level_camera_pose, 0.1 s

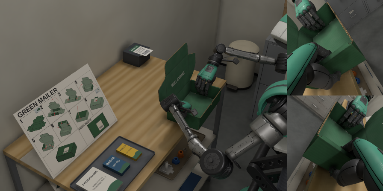R 306 1120 1508, -10 98 -15, -55 -18 -82, 4, tips 16 41 122, 21 59 125, 4 60 126, -13 63 121, -28 66 109. L 178 1124 1295, 6 99 8, -52 10 -85, 4, tips 15 -42 122, 22 -60 125, 4 -61 124, -12 -62 120, -27 -62 109. Base. Camera 1954, 0 60 80, 100 1 0
R577780627490598485445482418004t500500500i500500500m500500500r500500500l500500500 L544781574506599508448510415004t500500500i500500500m500500500r500500500l500500500 B500500500

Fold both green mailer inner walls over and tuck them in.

R577781627498600496444496417000t502522490i499484494m501490496r500498500l500497500 L544781573498600498449497414000t500485494i498519492m501508496r500504499l501502500
